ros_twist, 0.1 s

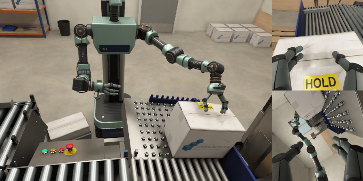R 528 -2 885, 2 98 -19, -50 -15 -85, 79, tips 0 -48 146, 12 48 147, -12 48 147. L 788 511 926, 71 -14 -69, -12 -99 8, 79, tips 0 49 145, 12 -47 147, -12 -47 147. Camera 1452 -63 1613, -77 15 -62, 14 99 7

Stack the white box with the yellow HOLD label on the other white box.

right_twist: {linear: {x: 0.000, y: 0.000, z: 0.000}, angular: {x: 0.00, y: 0.00, z: 0.00}}
right_gripper: {position: 0.079}
right_thumb: {thumb_x: 0.000, thumb_y: 0.000, thumb_z: 0.000}
right_index: {index_x: 0.000, index_y: 0.000, index_z: 0.000}
right_middle: {middle_x: 0.000, middle_y: 0.000, middle_z: 0.000}
left_twist: {linear: {x: -0.010, y: -0.016, z: -0.069}, angular: {x: -0.02, y: 0.14, z: 0.13}}
left_gripper: {position: 0.079}
left_thumb: {thumb_x: 0.000, thumb_y: 0.000, thumb_z: 0.000}
left_index: {index_x: 0.000, index_y: 0.000, index_z: 0.000}
left_middle: {middle_x: 0.000, middle_y: 0.000, middle_z: 0.000}
